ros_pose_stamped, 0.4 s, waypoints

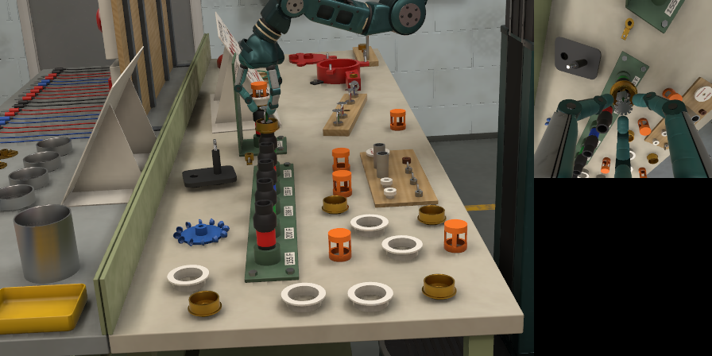R 526 97 175, 0 0 -100, -100 8 0, 34, tips 0 -25 152, 22 13 152, -22 13 152. Base. Camera 548 1869 668, -1 -94 -35, -100 3 -7
pose: {position: {x: 0.5265, y: 0.0972, z: 0.1753}, orientation: {x: 0.678, y: -0.735, z: 0.002, w: 0.001}}
gripper: {position: 0.0341}
thumb: {thumb_x: 0.0000, thumb_y: -0.0250, thumb_z: 0.1523}
index: {index_x: 0.0217, index_y: 0.0125, index_z: 0.1521}
middle: {middle_x: -0.0225, middle_y: 0.0130, middle_z: 0.1525}
base: {forward: 0.0000, left: 0.0000, turn_left: 0.000}

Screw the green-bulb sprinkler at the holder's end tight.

pose: {position: {x: 0.5373, y: 0.0960, z: 0.1759}, orientation: {x: 0.677, y: -0.736, z: 0.002, w: 0.000}}
gripper: {position: 0.0353}
thumb: {thumb_x: 0.0000, thumb_y: -0.0260, thumb_z: 0.1523}
index: {index_x: 0.0222, index_y: 0.0132, index_z: 0.1521}
middle: {middle_x: -0.0225, middle_y: 0.0133, middle_z: 0.1524}
